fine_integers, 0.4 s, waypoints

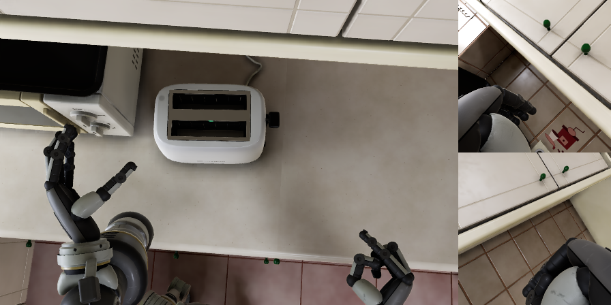R 588 -50 422, 60 79 -14, 79 -55 28, 0, tips 18 37 68, 14 41 105, 5 37 62, -8 34 56, -18 32 50. L 512 305 470, 100 -2 3, -1 -99 -11, 77, tips 13 6 104, 18 -84 106, 3 -85 105, -11 -85 102, -24 -84 88. Camera 512 111 1001, 15 9 -98, 50 -87 0
58847,-4955,42178,-17388,-11949,-17342,0,1799,3739,6773,1428,4113,10483,489,3703,6227,-834,3370,5600,-1849,3248,5035,51175,30454,47029,-21403,1307,-22065,7747,1276,583,10448,1765,-8381,10555,340,-8466,10523,-1050,-8501,10214,-2356,-8444,8771

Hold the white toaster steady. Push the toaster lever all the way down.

60084,-3089,39178,-16892,-15326,-16009,0,1841,3744,6764,1444,4129,10480,486,3701,6210,-847,3344,5666,-1854,3237,5051,54034,27485,43029,-21851,4153,-19502,6447,1260,163,10437,1766,-7901,10548,341,-7814,10525,-1050,-7896,10215,-2352,-7961,8985
